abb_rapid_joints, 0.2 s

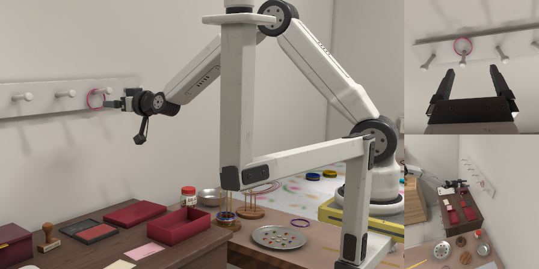R joints -13 36 94 22 -39 -17, 775 114 1192, 100 0 -5, 0 100 0, 68. Camera -156 858 1324, 63 -75 -19, -77 -64 0
MoveAbsJ [-13.4,35.7,94.3,21.6,-38.8,-16.5], vmax, fine, tool0;
g_MoveTo 67.6;

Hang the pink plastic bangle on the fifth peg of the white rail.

MoveAbsJ [-13.6,34.4,96.4,21.6,-39.6,-16.3], vmax, fine, tool0;
